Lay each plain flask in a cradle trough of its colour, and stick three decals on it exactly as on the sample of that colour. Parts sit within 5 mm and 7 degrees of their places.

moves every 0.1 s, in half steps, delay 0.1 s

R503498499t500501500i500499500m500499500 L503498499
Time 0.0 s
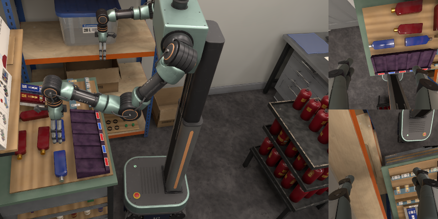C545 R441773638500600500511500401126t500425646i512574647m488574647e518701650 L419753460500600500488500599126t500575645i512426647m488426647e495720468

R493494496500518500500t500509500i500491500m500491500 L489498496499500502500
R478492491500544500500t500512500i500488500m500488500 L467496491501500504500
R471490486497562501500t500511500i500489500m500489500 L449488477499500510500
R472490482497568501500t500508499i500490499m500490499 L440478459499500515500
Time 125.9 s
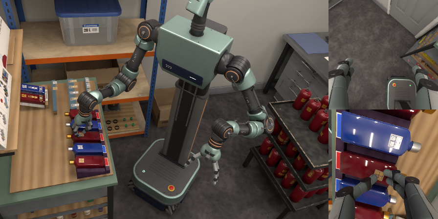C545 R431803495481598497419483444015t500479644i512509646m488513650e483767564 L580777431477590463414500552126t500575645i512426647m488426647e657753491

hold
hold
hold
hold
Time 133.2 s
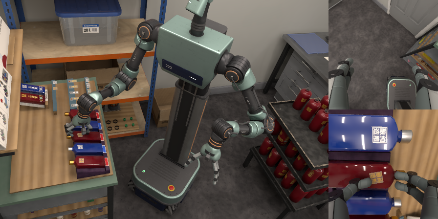C545 R427808495474596492410472466044t500469629i512530631m488530631e483767567 L580777431477590463414500552126t500575645i512426647m488426647e657752491

hold
R500500500500502500500
R501500498498506499500
R501500498498508499500
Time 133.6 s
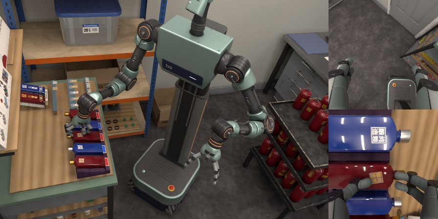C545 R427808495474596492409472468044t500469629i512530631m488530631e483767567 L580777431477590463414500552126t500575645i512426647m488426647e657752491

R501500498498508499500
R500500500498508499500
R499498502498508499500t500500501
hold
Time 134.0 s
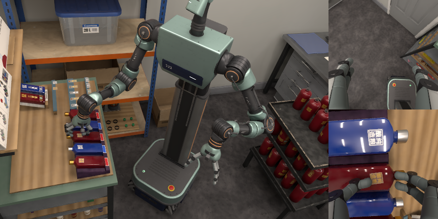C545 R427808495474596492407473474044t500469629i512530631m488530631e483767566 L580777431477590463415500552126t500575645i512426647m488426647e657752491

hold
R499500502
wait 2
R497500503498504499500
R496500505498508499500
R494500504497510501500
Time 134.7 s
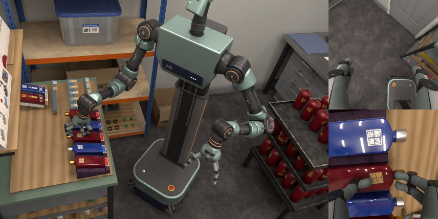C545 R427808495474596492407473476044t500469630i512530631m488530631e482767566 L580777431477590463415500552126t500575645i512426647m488426647e657752491

R496500505497510501500
R496500505496510499500
R496500505496508499500
R496500505
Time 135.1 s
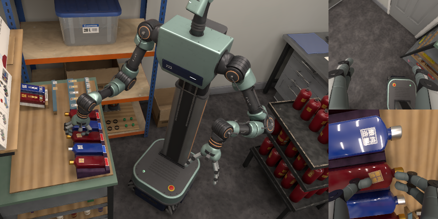C545 R426808495474596492405473483044t500469630i512530631m488530631e482767567 L580777431477590463414500552126t500575645i512426647m488426647e657752491

hold
Rt500499501
R499500502
hold
R500498500503490505500
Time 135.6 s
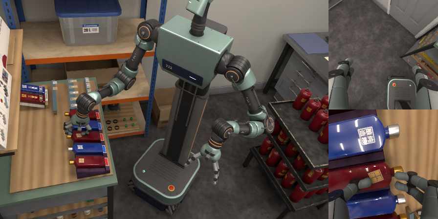C545 R425808496474596492405473485044t500469630i512530631m488530631e481766567 L580777431477590463414500552126t500575645i512426647m488426647e657752491

R503496497505478510500
R506496496504472512500
R505496497504474514500
R503496497502476513500
